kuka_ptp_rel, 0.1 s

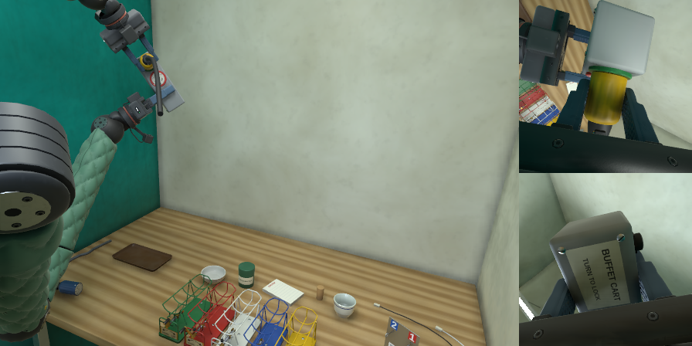R joints 34 -8 29 116 62 40 39, 643 -615 631, -10 -84 53, 96 -23 -19, 56. L joints 135 -15 -107 77 -51 38 -94, 616 -549 712, 23 -60 -76, -7 -79 60, 37. Torso joints 851. Camera -441 -297 747, 82 -48 -31, -49 -87 4

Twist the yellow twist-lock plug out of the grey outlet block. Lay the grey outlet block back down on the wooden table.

R: PTP_REL {A1 1.33, A2 -1.56, A3 0.32, A4 -0.16, A5 0.81, A6 1.94, A7 -1.93}
R: GRIP(45.7)
L: PTP_REL {A1 0.01, A2 -0.05, A3 0.01, A4 -0.06, A5 0.01, A6 0.03, A7 0.00}
L: GRIP(1.0)
